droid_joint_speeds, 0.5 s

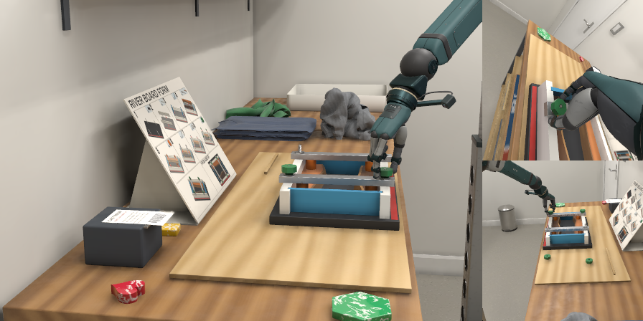R joints 39 33 90 19 -5, 572 -402 113, -2 -5 -100, 81 -58 1, 27, tips 15 18 124, 15 76 125, 6 43 74. Torso joints 595. Base. Camera 1992 -430 462, -96 -19 -23, -19 98 -1

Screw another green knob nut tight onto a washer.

[-0.06, -0.07, 0.18, -0.31, -0.95, 0.72, 0.000, 0.000, 0.000, 0.000, 0.000, 0.000, 0.000, 0.000, 0.000, 0.000, 0.000, 0.000, 0.000]
